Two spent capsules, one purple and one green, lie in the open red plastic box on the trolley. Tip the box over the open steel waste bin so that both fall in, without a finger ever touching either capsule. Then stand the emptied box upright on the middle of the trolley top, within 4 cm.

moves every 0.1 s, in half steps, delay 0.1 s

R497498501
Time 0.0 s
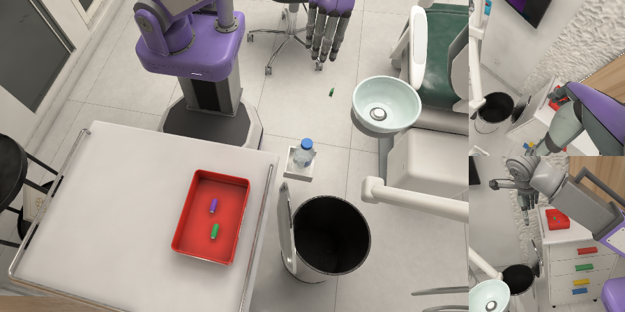C564 R541614369500600500477500403093t515490622i521603619m504605623r487605619l472601598e526578406

R490502494499496502500t500504500i500497501m500496500r500496500l500498501
R477510483499488502500t500507500i500494502m500493500r500493500l500495503
R461518468498478503500t500510500i500491503m500490500r500490500l500493504
R448524458497470508500t500510500i500490503m500489500r500490500l500493503
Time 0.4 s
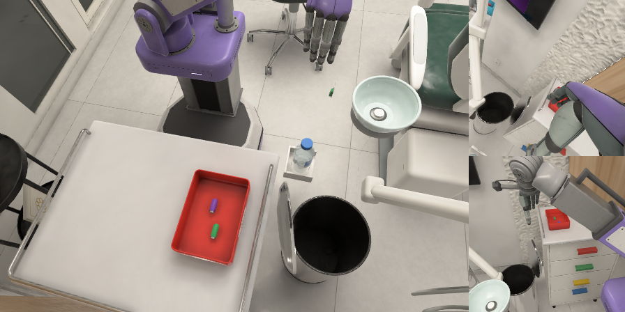C564 R539616366499600499482499402089t515496622i521599620m504600623r488600620l472598600e524579405

R443528452496464510500t500511500i500489502m500489500r500490500l501493503
R439530450495462508500t500511500i500489501m500489500r500489500l501493503
R438530449495462508500t500510500i500489501m500489500r500489500l500494502
R438530449495464508500t500507500i500490500m500489500r500489500l500493502
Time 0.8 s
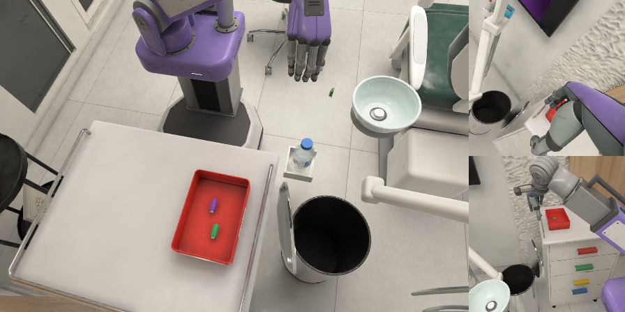C564 R528621357494600496506497400062t515509622i521585623m504586623r488586620l472589604e511585399

R441530451495464508500t500506500i500489500m500489500r500490500l500492502
R442530454494466510500t500505500i500491500m500489500r500489500l500493502
R443530455494466510500t500506500i500491500m500489500r500489500l500493502
R445528456493468507500t500507500i500494500m500495500r500494500l500493501
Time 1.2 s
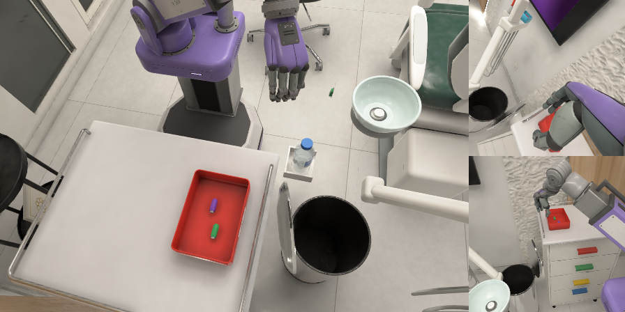C564 R517627347488599491530495405041t515517622i521573623m504572623r488573620l472580607e497592392

R447528457493468507500t500508500i500494500m500495500r500495500l500491501
R447528457495468508500t500508500l500496500
R447528460494468510500t500505500l501495500
R447526460494470510500t500505500l501496500
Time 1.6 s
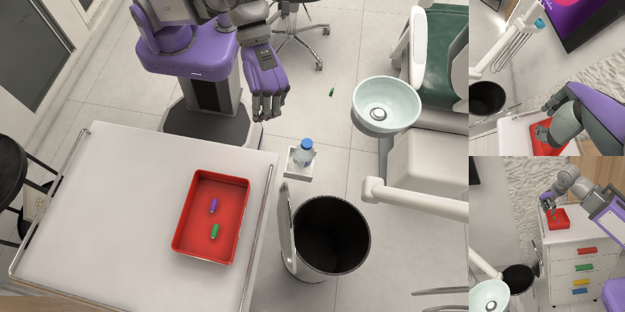C564 R506633338486598484551494414025t515525622i521566623m504566623r488566620l472572608e485598386

R451526462495472508500t500504499i500497500m500499500
R452528460495472508500i500499500l500498500
R451526462493472507500
R452526463493472507500i500501500
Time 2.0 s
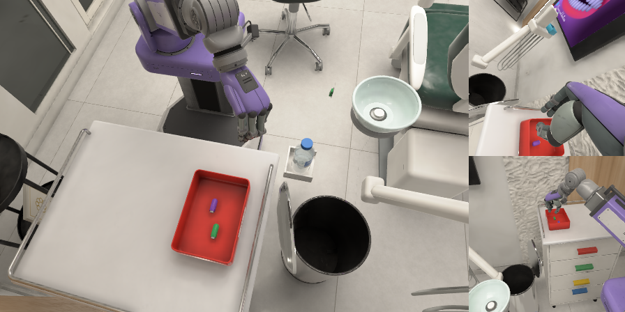C564 R497639330483596478567494426019t515530622i521564623m504565623r488566620l473568608e474603379

R452526463495472508500m500501500
R452526463494472510500
R452526463494472510500
R453526466493474507500
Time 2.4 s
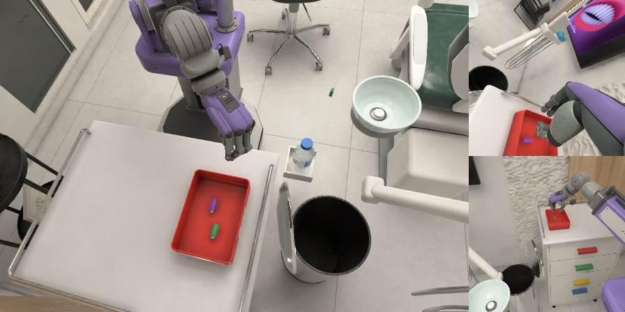C564 R488644322483594470580496441020t515530621i521565623m504565623r488566620l473567608e465608372

R454526464493474507500
R452526463495472508500
R452524463495472508500
R451526465495472508500
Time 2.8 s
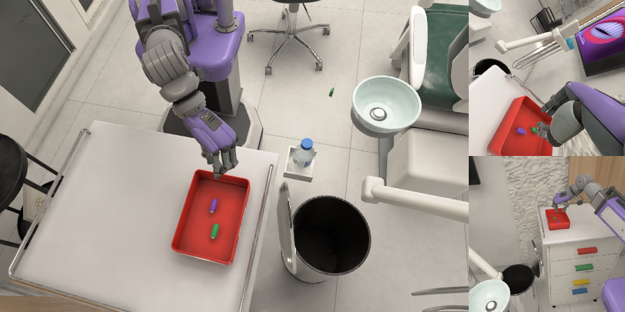C564 R479650315484592464590499457020t515530621i521565623m504565623r488566620l473567608e456612365

R451526465493472507500
R451526465495472508500
R452526463495472508500
R452526463495472508500
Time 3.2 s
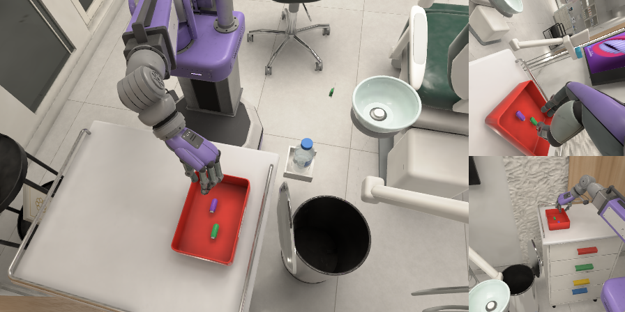C564 R470655307487589457597502475020t515530621i521565623m504565623r488566620l473567608e447616357

R453524466494474506500
R455522470494476506500
R462518474497480505500
R469514478497482505500
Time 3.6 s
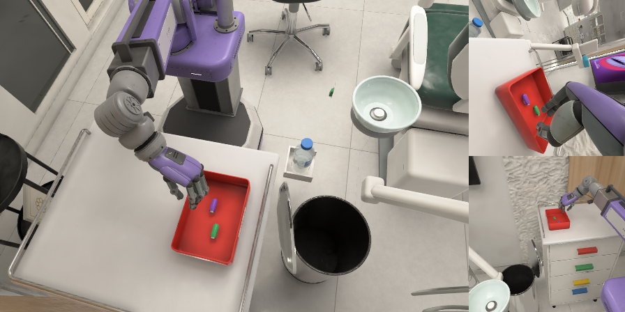C564 R462660300491587452600506492020t515530621i521565623m504565623r488566620l473567608e438620348

R478512486498488503500
R489508495
hold
hold
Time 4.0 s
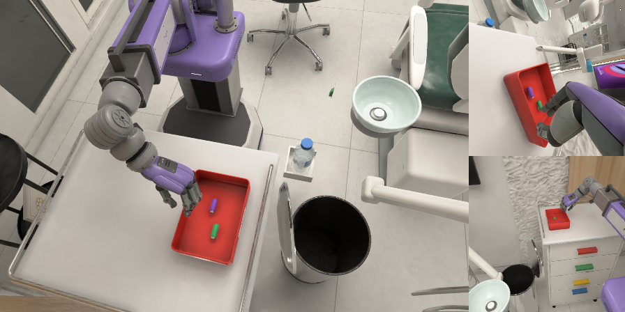C564 R458662297493586450600508499020t515530621i521565623m504565623r488566620l473567608e434622344

hold
hold
hold
R496496502
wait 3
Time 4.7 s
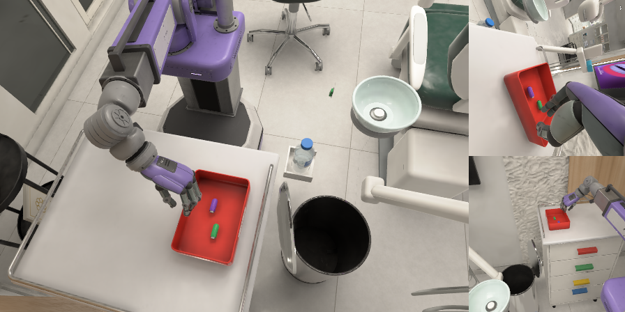C564 R458662298493587450600508499020t515530621i521565623m504565623r488566620l473567608e434622344

R499520502
R497540501
R497552501
R497548501
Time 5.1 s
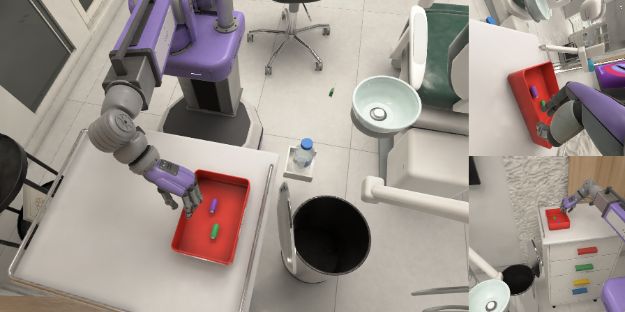C564 R458667297493587450600508499020t515530621i521565623m504565623r488566620l473567608e434625344

R498542503
R498534503
R499520502
hold
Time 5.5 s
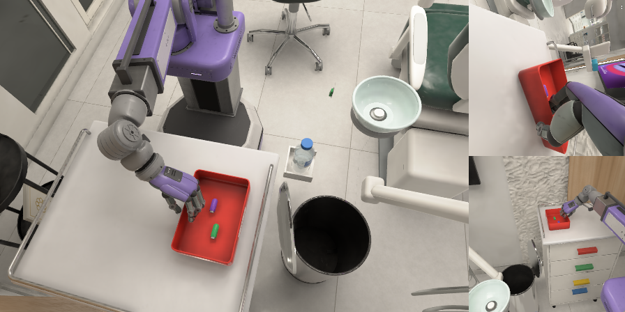C564 R458675298493587450600508499020t515530621i521565623m504565623r488566620l473567608e433632344

hold
R496498502
hold
hold
R499498502i500497500m500498500r500497500l500498500
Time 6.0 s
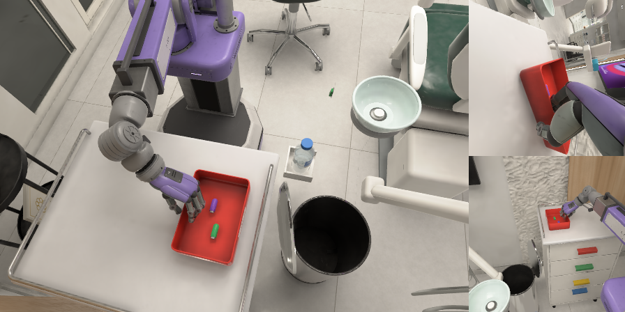C564 R458676297493586450600508499020t515530621i521565623m504565623r488566620l473567608e433633344

Rt500504501i500494499m500494500r500494500l500495500
Ri500494499r500494500
Rt500504500i500495499m500494500r500494500l500495500
Rt500505500i500495499m500494500r500494500l500496500
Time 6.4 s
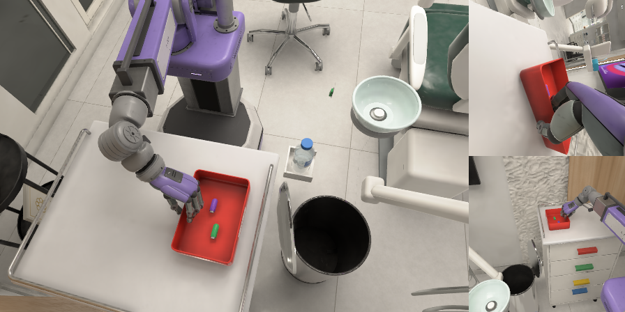C564 R458676297493587450600508499011t515533622i521559622m504560623r488560620l472563608e433633344

Rt500505500i500495499m500494500r500494500l500496500
Ri499500500m500494500r500494499l500495500
Rt500505500i500502501l500495499
Rt500506497i500496499m500499499r500495500l500493499
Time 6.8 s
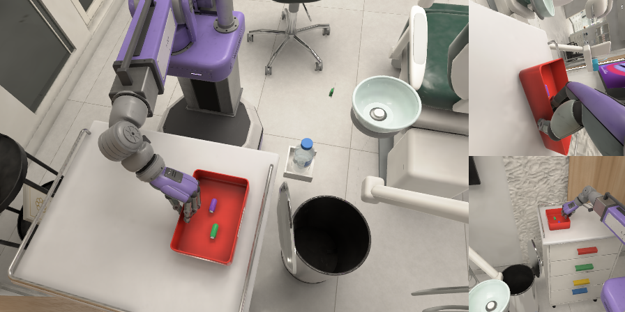C564 R458676297493587450600508499002t515537622i521556621m504553623r488553619l472557608e433633344

Rt502517492i500489496m500497497
Rt503526485i499483493m501493495
Rt503527485i499483493m501492496
hold
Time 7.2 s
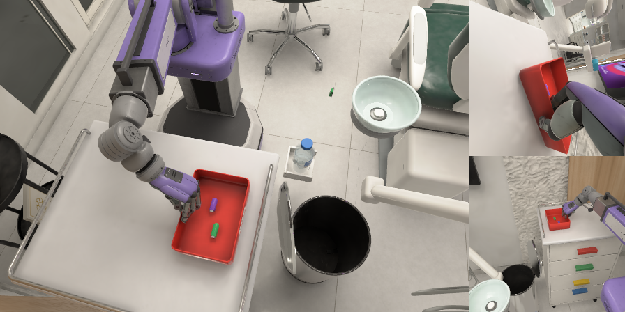C564 R458676297493587450600508499000t516541621i522555621m505552622r487549620l472551607e433633344

Rt502525486r501496498
Rm500494497
Rt500527485
hold
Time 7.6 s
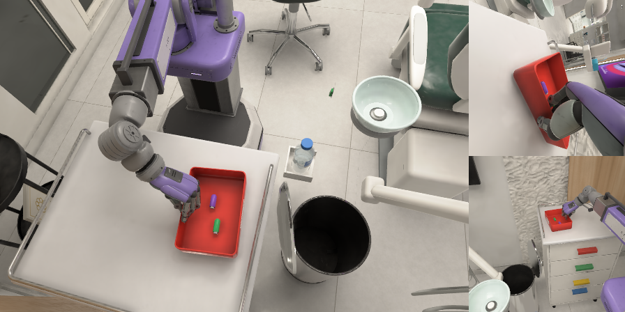C564 R458676297493586450600508499000t519540621i528553621m505551622r488549620l472551606e433633344

Ri492484493r501495498
R499494502
R499486502
R499472502
R497462501t501525487r500497498
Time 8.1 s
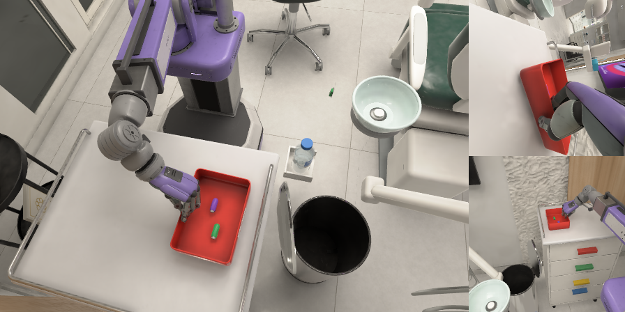C564 R458674298492587450600508499000t517541621i521555621m505552622r488548619l472551606e434632344

R497452501
R499444502
R499442502r502495498
R499446502
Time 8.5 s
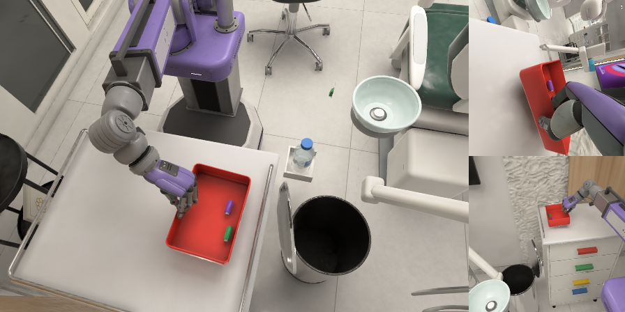C564 R458665297492587450600508499000t517541621i521555621m505552622r487548619l472551606e434625344

R498454503
R498460503
R499472502
R497484501
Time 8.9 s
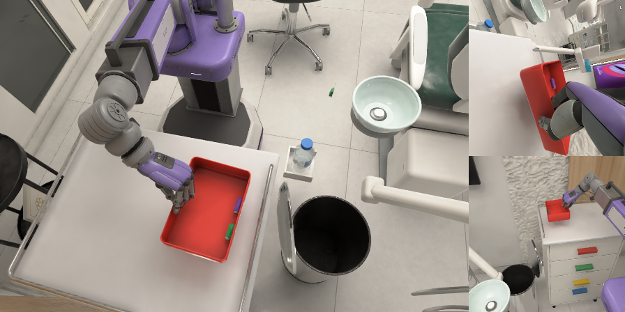C564 R458657298492587451600508499000t517541621i521555621m505552622r489548619l472551606e434618343

hold
hold
hold
R525486497500492504500t500524487
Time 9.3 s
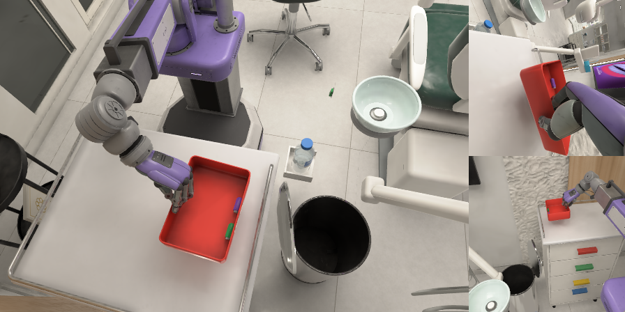C564 R458656297492587450600508499000t517541621i521555621m505552622r489548619l472551606e433616343

R554472494501484510500
R585464489504476517500
R600464487503472521500
R608470486501468524500
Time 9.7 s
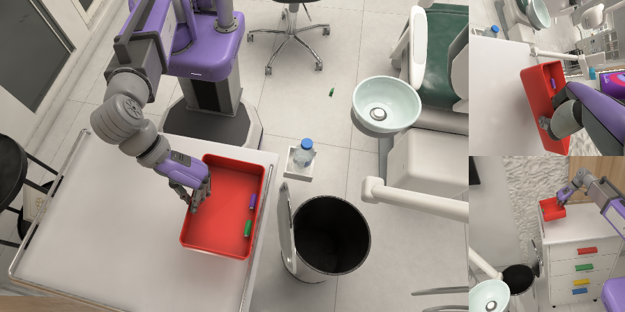C564 R470651296491587451598517511000t517541621i521555621m505552622r489548619l472551606e442611339

R608476486500468526500
R606486489498470525500
R603494490498470525500
R601502490496470526500
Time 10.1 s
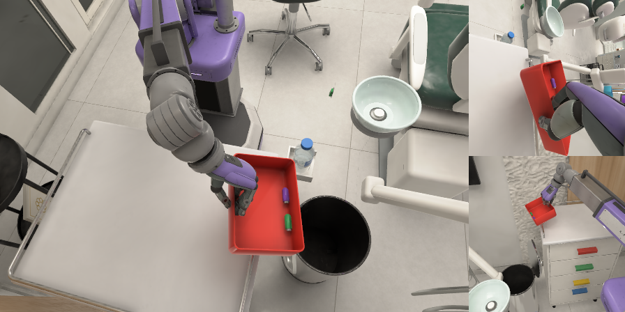C564 R491648293486584448589534530000t517541621i521555621m505552622r489548619l472551606e465604330

R596508490495470527500
R592516492493470526500
R590520493491470525500t499523488
R584526494491470525500
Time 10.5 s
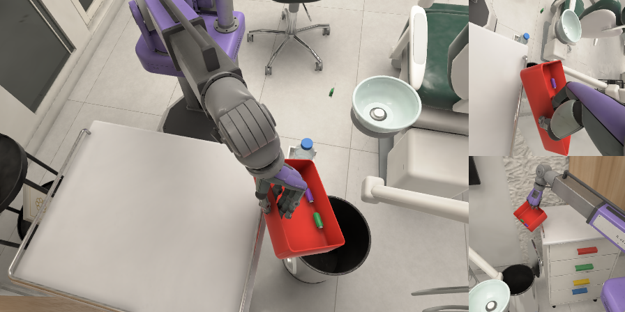C564 R510650290481579442573551546000t517541621i521555621m505552622r489548619l472551606e488603326

R580530496490470524500
R578536497488470526500
R575538497487472525500
R573544496485472524500
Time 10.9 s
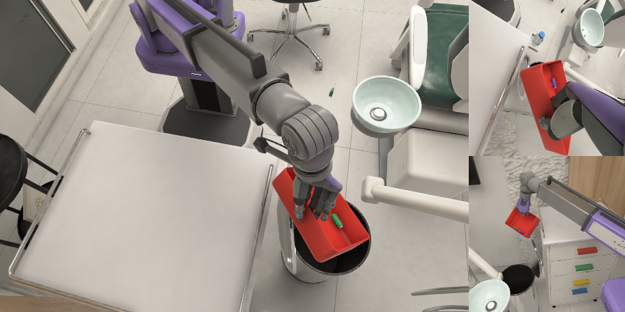C564 R526657288480571433552566554000t516541621i521555621m505552622r489548619l472551606e509608325

R569544499483470523500
R567550499483470523500
R564550500483470523500
R559554500482472522500
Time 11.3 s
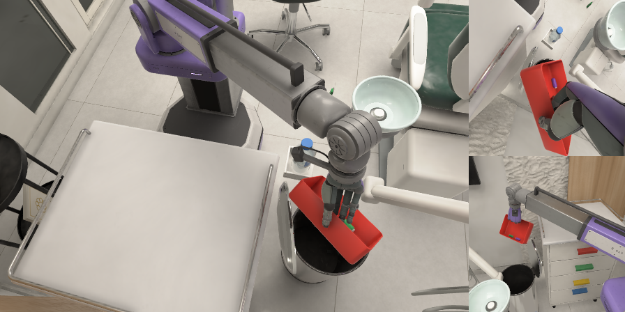C564 R540666287484560422530578555000t517541621i521555621m505552622r489548619l472551606e526617329

R557554500480472520500
R551556501478470519500
R548556502477470518500
R543558503478470517500
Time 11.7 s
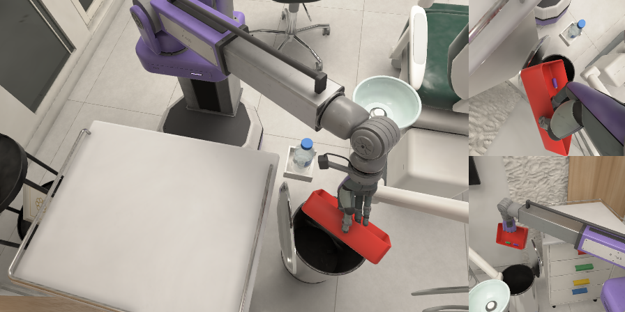C564 R551677286492547412508588547000t517541621i520555621m505551622r489547619l472551606e539630334

R541558502476470516500
R536558504477470514500
R531556503475470513500
R527554505474470512500t499522489i499481492m500495498
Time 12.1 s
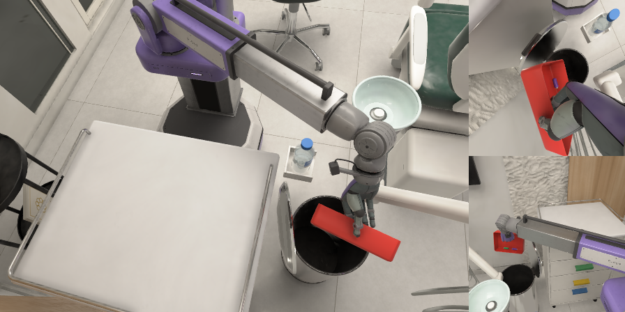C564 R560688286506532406490594532000t517541621i520555621m505551622r489547619l472551606e545645342

R525554506474472512500
R521554508472472511500
R517554511470474510500
R513552513469474509500
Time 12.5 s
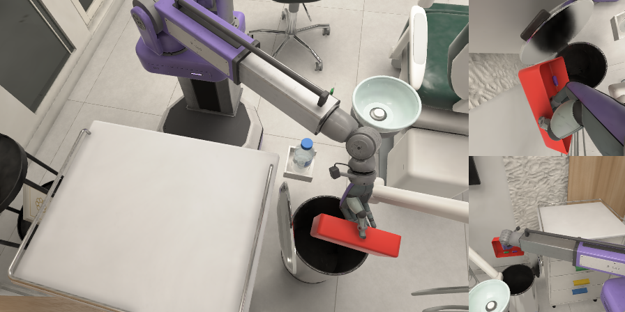C564 R566699287523516404478597511000t517541621i522554621m505551622r489547619l472551606e545661349

R509550515467476508500
R505544518468480506500
R503538518471484505500
R500532519472488504500
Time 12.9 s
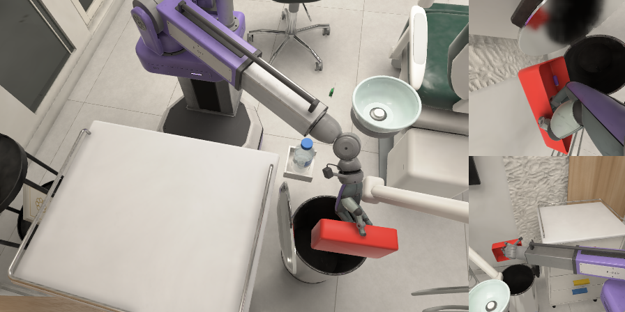C564 R568708290537496407473595486000t517541621i522554621m505551622r489547619l472551606e542678357

R500526519475490503500
R498522518475492503500
R497518517476494504500
R497514517477494502500
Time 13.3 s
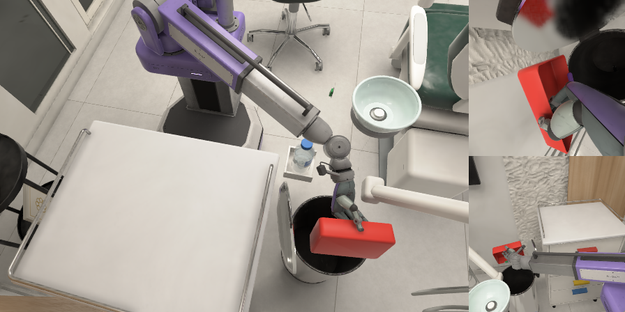C564 R569713293543481412472590467000t517540621i522554621m505551622r489547619l472551606e539690363

R498510515477496502500
R497508512478496501500
R497506512480498502500
R496502510483498501500
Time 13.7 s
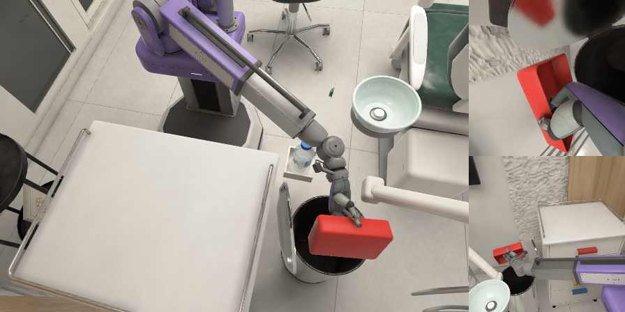C564 R569714296546469417473584453000t517540621i522554621m505551622r489547619l472551606e538699367

R500498500500500500500
R500498500
hold
hold
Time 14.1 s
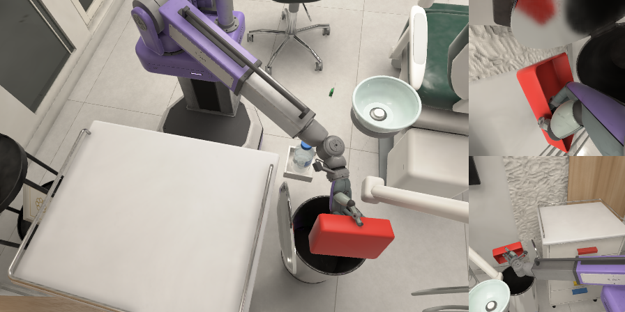C564 R569713296546468417473584452000t517540621i522554621m505551622r489547619l472551606e538699367

hold
R497488493504502500500
R496474488510506499500
R496456483513512499500
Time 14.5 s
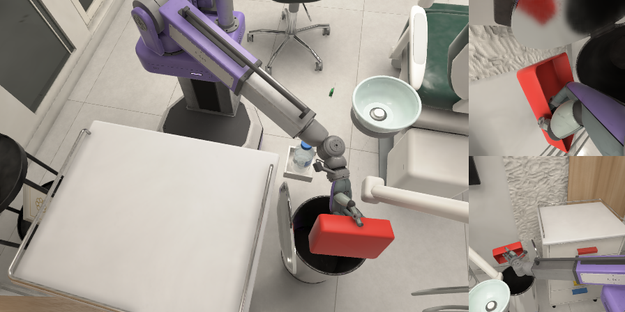C564 R569712295545469416472584454000t517540621i522554621m505551622r489547619l472551606e538699367

R497448482515516498500
R500440481521518497500
R499434483524520496500
R500426486528524494500
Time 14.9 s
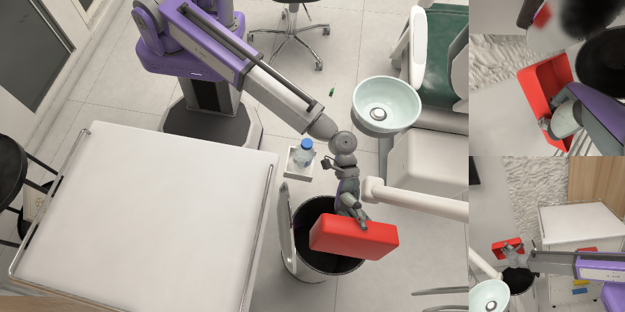C564 R568703291535479409470590468000t517540621i522554621m505551622r489547619l472551606e542686363

R497424489529528492500
R494422494530530490500
R490422496528530489500
R482422498528528489500
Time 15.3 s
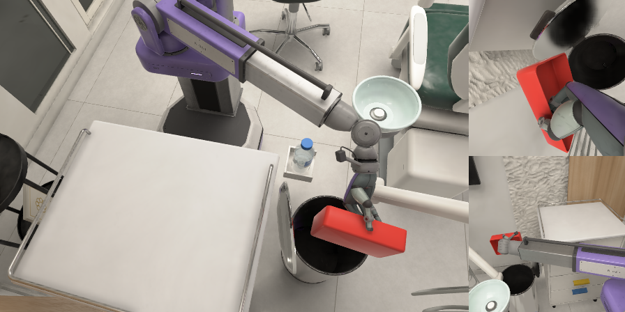C564 R567689289517497402471595492000t517540621i522554621m505551622r489547619l472551606e549666358

R474424496527528487500m500497498r500496498
R466426498526528485500
R459428498527528484500
R452428498525528483500
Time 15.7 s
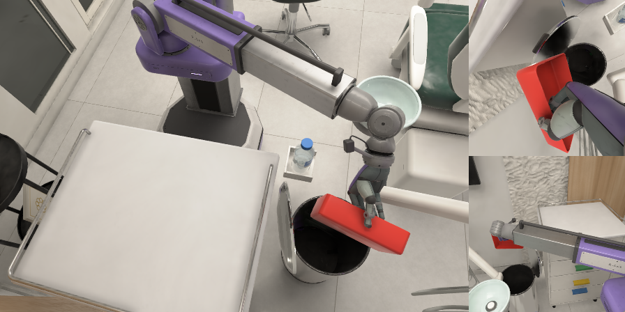C564 R562675289499515401480597515000t516540621i522554621m505551622r488547619l472551606e552645352

R446426499526528481500
R441428500524528480500
R436428500526526478500
R433430498524526477500
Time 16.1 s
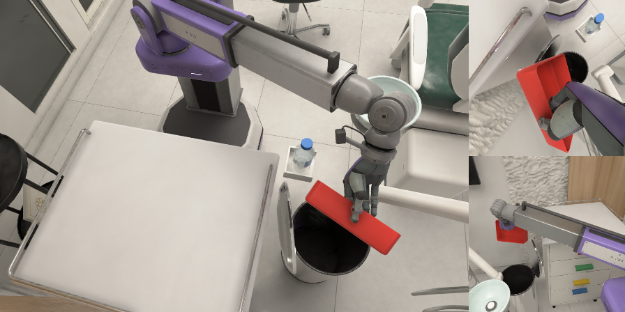C564 R551662289485533407497594534000t516540621i522554621m505551622r488547619l472551606e546626344

R427430499522528476500
R423434499520528475500
R418436498519528474500
R415440501519526474500
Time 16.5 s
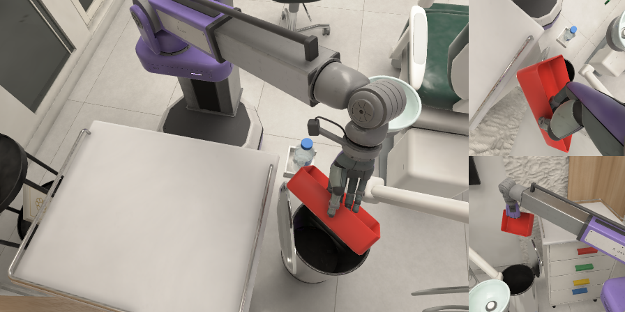C564 R536650289476550417520586546000t516540621i522554621m505551622r488547619l472551606e533609336

R409444502517526473500
R402450502515526472500r501494497
R396458503515528472500
R390468506514528471500
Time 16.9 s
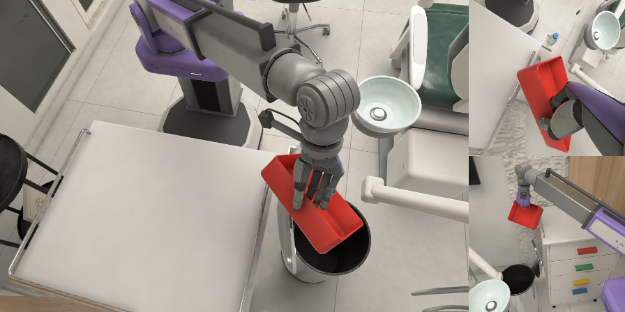C564 R519640290473564428544575550000t516540621i522554621m505551622r488547619l472551606e513597331

R384480507514528471500
R379492509512526470500
R376500509509526470500
R375508511508526472500
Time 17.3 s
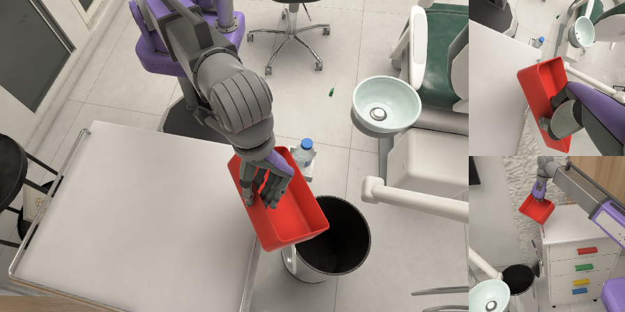C564 R496638291475575439566559546000t516540621i522554621m505551622r487547619l472551606e487593328

R377516512507524474500
R377522512504524474500
R378524513503524476500
R380526514502524478500
